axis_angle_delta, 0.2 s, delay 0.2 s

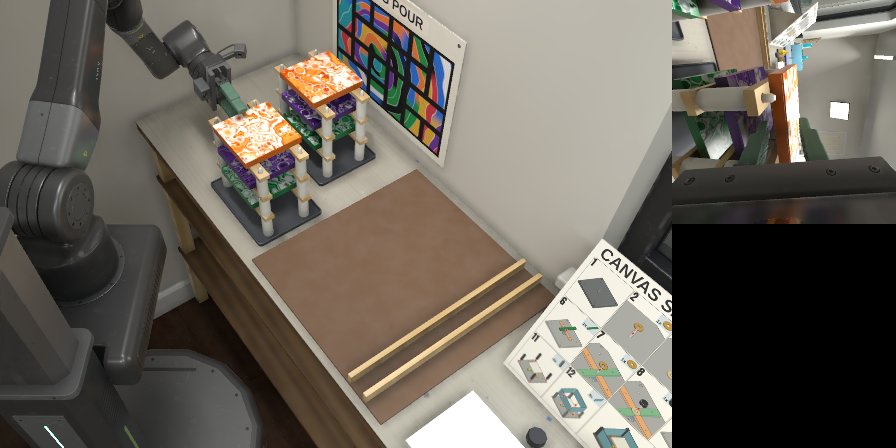R 394 -266 1003, -80 -57 -19, -15 -11 98, 35. Base. Camera -627 -461 1919, 63 0 -78, 0 -100 0

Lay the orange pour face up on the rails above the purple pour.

position: 1.8 1.3 1.1; rotation: 0.58 -0.82 0.00 17.0
base: 0.0 0.0 0.0
